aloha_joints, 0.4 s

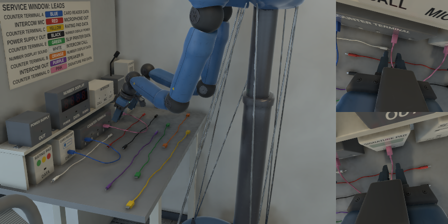R joints 8 1 106 2 -82 -4, 530 -274 90, 42 -3 -91, -7 -100 0, 22. L joints -38 17 85 -15 -81 36, 539 -73 90, 43 -2 -90, -3 -100 1, 22. Torso joints 734. Base. Camera -78 1392 655, 22 -92 -32, -97 -24 1
[-0.664, 0.303, 1.476, -0.255, -1.418, 0.629, 0.23, 0.142, 0.023, 1.843, 0.028, -1.435, -0.070, 0.23, 0.734, 0.000, 0.000, 0.000]

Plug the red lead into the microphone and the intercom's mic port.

[-0.687, 0.271, 1.544, -0.340, -1.543, 0.888, 0.23, 0.127, -0.016, 1.907, -0.097, -1.472, 0.206, 0.23, 0.734, 0.000, 0.000, 0.000]
